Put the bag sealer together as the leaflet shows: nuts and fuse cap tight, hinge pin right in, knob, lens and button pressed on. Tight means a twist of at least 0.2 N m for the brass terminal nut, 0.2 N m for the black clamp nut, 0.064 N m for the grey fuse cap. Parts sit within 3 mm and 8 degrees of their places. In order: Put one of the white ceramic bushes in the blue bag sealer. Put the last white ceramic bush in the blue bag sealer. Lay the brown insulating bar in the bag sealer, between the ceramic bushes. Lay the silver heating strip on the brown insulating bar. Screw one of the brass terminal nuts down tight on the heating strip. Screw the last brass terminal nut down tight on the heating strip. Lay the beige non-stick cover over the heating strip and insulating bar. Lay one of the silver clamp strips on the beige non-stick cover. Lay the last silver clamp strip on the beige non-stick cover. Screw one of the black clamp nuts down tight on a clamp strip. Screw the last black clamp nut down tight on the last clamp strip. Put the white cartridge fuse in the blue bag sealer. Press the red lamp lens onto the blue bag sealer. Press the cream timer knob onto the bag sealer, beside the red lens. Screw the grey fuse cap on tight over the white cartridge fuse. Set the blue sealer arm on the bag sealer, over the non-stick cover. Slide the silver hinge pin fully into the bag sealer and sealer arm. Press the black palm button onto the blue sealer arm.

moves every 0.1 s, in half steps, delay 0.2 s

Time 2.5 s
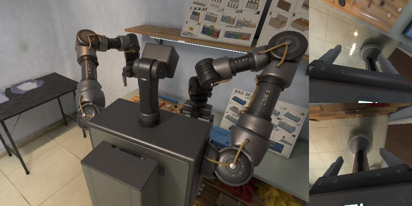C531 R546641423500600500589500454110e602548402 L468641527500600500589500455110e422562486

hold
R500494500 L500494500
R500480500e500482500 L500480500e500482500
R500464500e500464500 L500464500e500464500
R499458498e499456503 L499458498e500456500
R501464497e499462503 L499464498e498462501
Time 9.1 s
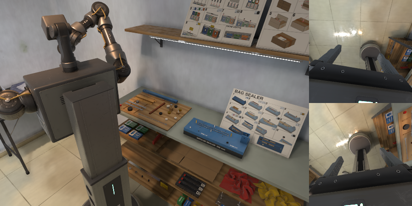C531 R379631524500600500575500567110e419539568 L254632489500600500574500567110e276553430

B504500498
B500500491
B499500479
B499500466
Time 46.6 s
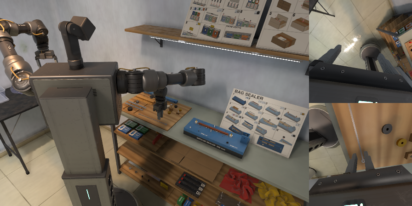C531 R510708539501600500555500584017e561618517 L313632584500600500600500504110e292553526

R454514532e459490567
R463522524e466504548
R481528511e479514524
R495532503
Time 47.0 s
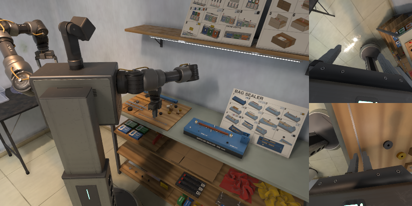C531 R500711546500600499555500583014e553617530 L313632585500600500600500504110e292553526

R502528499
R502518499
R499508498
hold
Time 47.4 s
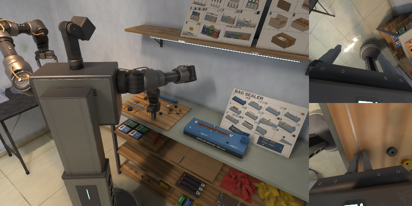C531 R500716546500600499555500584014e552621531 L313632585500600500600500504110e292553526

hold
R500504500
R500504500500500500497
hold
hold
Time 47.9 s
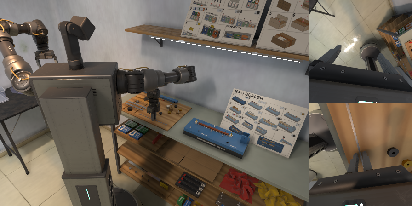C531 R500716546500600500555500584014e552621531 L313632584500600500600500504110e292553526

R501504502500500500497
hold
R502504499500500500497
hold
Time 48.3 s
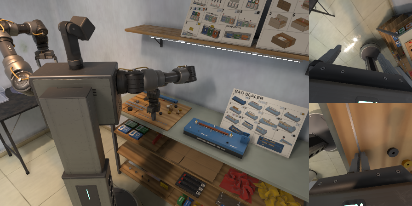C531 R500716546500600500555500584007e552621531 L313632584500600500600500504110e292553526

hold
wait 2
R500504500500500500508
hold
hold
